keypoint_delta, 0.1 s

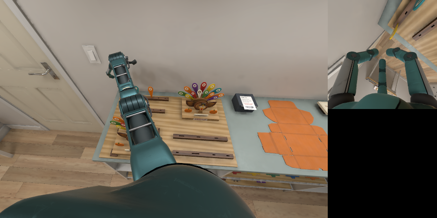R -289 529 641, -40 88 24, -7 23 -97, 22, tips 0 -19 152, 17 10 152, -17 10 152. Base. Head 20 54. Camera 762, 0 80 59, 100 0 0

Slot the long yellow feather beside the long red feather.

R500516500499501496500499505i500500500m500500500
